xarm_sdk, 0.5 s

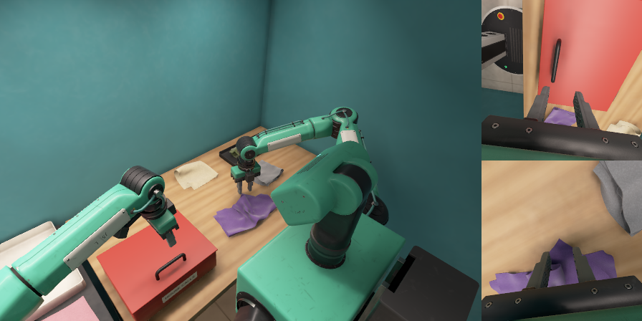R 522 -247 40, 0 -1 -100, -30 -95 1, 35. L 404 172 213, 1 -15 -99, 100 0 1, 38. Base. Camera -63 374 841, 56 -56 -61, -69 -72 3
right.set_servo_cartesian([522.3, -247.4, 39.9, 179.6, -0.3, -17.4])
right.set_gripper_position(271)
left.set_servo_cartesian([403.7, 172.4, 212.9, 179.6, 8.6, 90.1])
left.set_gripper_position(297)
base.move(0.0, 0.0, 0.0)

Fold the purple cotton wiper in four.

right.set_servo_cartesian([523.1, -247.1, 12.9, 179.6, -0.4, -17.4])
left.set_servo_cartesian([403.6, 172.6, 213.4, 179.5, 8.7, 90.0])
